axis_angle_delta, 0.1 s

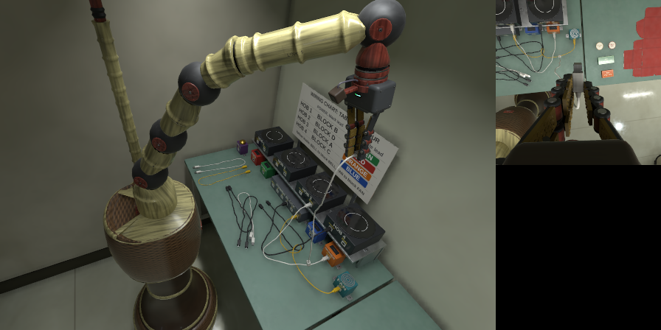R 560 -386 793, 16 -11 -98, 11 -99 13, 15. Base. Camera 124 -779 1164, 27 71 -65, 95 -30 7

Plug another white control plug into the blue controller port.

position: 0.0 0.0 4.0; rotation: -0.61 -0.79 0.00 3.6; gripper: 0.0
base: 0.0 0.0 0.0
